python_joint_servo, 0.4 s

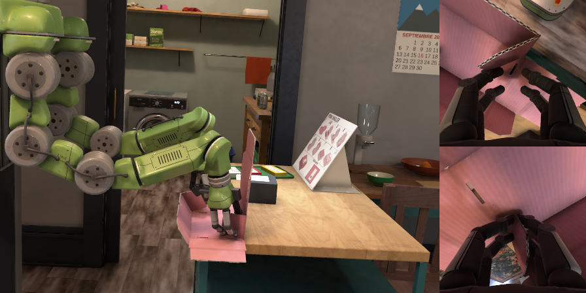R joints -8 -4 57 56 46 -116 -15, 577 -92 869, 24 17 -96, 42 87 26, 0, tips 18 -3 145, 18 9 148, -18 8 147, -18 -4 143. L joints -4 -16 71 57 61 -134 -6, 511 123 890, 11 -20 -97, -45 86 -22, 30, tips 18 22 146, 18 -24 147, -18 -22 147, -18 23 147. Torso joints 691. Base. Camera 459 -1463 1364, 5 98 -18, 100 -4 6
right.servo_j([-0.140, -0.064, 1.001, 0.976, 0.809, -2.023, -0.255])
right.gripper.move(0.000)
right.move_thumb(0.018, -0.003, 0.145)
right.move_index(0.018, 0.009, 0.148)
right.move_middle(-0.018, 0.008, 0.147)
right.move_ring(-0.018, -0.004, 0.143)
left.servo_j([-0.062, -0.271, 1.236, 0.999, 1.058, -2.330, -0.097])
left.gripper.move(0.030)
left.move_thumb(0.018, 0.022, 0.146)
left.move_index(0.018, -0.024, 0.147)
left.move_middle(-0.018, -0.022, 0.147)
left.move_ring(-0.018, 0.023, 0.147)
torso.move(0.691)
base.move(0.000, 0.000, 0.000)

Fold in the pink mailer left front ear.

right.servo_j([-0.146, -0.044, 0.947, 0.953, 0.777, -1.974, -0.281])
right.move_thumb(0.019, 0.009, 0.139)
right.move_index(0.018, -0.018, 0.134)
right.move_middle(-0.018, -0.016, 0.135)
right.move_ring(-0.018, 0.012, 0.137)
left.servo_j([-0.128, -0.204, 1.294, 0.890, 1.161, -2.469, -0.200])
left.gripper.move(0.031)
left.move_thumb(0.018, 0.022, 0.147)
left.move_middle(-0.018, -0.022, 0.146)
left.move_ring(-0.018, 0.023, 0.146)
torso.move(0.690)
